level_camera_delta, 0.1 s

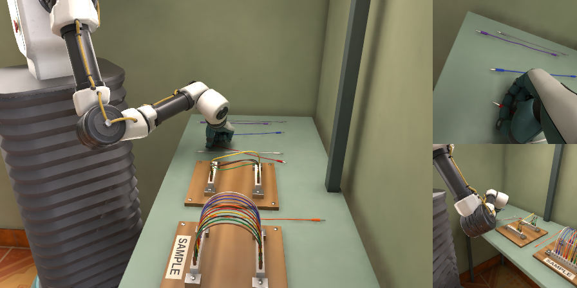R -19 529 1071, -21 97 10, 43 0 90, 0, tips 18 37 106, 19 53 107, 7 44 72, -10 41 64, -22 39 58. Base. Camera 513, 0 44 90, 100 1 0

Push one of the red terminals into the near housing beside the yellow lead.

R500489500500500500500t501505497i501495497m500500499r500500499l500501498 B500500500
